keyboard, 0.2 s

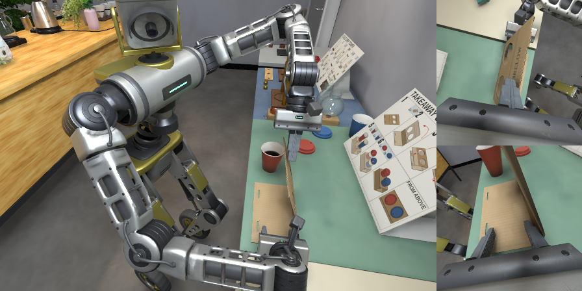R 164 594 359, 14 58 80, 99 0 -17, 62. L 196 412 472, -6 91 -42, -99 1 16, 0. Base. Camera 612, 0 62 78, 100 0 0

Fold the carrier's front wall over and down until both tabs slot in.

L> a24 f25 w9 z35
